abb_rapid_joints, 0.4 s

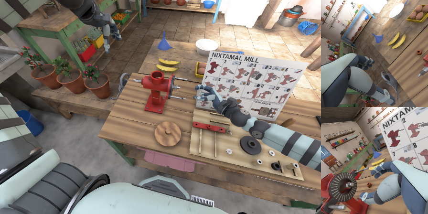R joints 82 56 72 110 -15 5 -14, 542 -59 167, 6 99 -13, 100 -7 -6, 48, tips 13 9 104, 20 70 105, 5 71 105, -8 34 55. L joints 149 42 51 84 68 -19 -50, 556 305 346, 0 0 -100, -100 0 0, 81, tips 13 10 103, 18 -89 104, 3 -89 105, -11 -90 102. Torso joints 684. Base. Camera 125 15 607, 56 13 -82, 23 -97 0
T_ROB_R: MoveAbsJ [81.9,55.7,71.8,109.8,-15.4,4.6,-14.0], vmax, fine, tool0;
T_ROB_R: g_MoveTo 48.3;
T_ROB_R: Set_thumb [12.6,9.3,104.2];
T_ROB_R: Set_index [19.9,69.7,105.0];
T_ROB_R: Set_middle [5.5,70.6,104.8];
T_ROB_R: Set_ring [-8.5,33.8,55.0];
T_ROB_L: MoveAbsJ [149.2,41.7,50.9,83.8,67.6,-18.8,-49.9], vmax, fine, tool0;
T_ROB_L: g_MoveTo 80.6;
T_ROB_L: Set_thumb [12.6,10.3,103.3];
T_ROB_L: Set_index [17.7,-89.0,104.3];
T_ROB_L: Set_middle [3.4,-89.5,105.3];
T_ROB_L: Set_ring [-10.6,-90.1,102.1];
Set_torso [684.4];
Set_base [0.0,0.0,0.0];

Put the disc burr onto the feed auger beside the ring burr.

T_ROB_R: MoveAbsJ [99.1,64.7,70.9,122.9,19.1,18.9,-2.4], vmax, fine, tool0;
T_ROB_R: g_MoveTo 47.9;
T_ROB_R: Set_thumb [12.8,9.2,104.1];
T_ROB_R: Set_index [20.0,69.9,105.1];
T_ROB_R: Set_middle [5.5,69.6,104.8];
T_ROB_R: Set_ring [-8.5,33.8,56.0];
T_ROB_L: MoveAbsJ [149.0,41.7,50.9,83.8,67.5,-18.8,-49.9], vmax, fine, tool0;
Set_base [0.0,0.1,0.0];
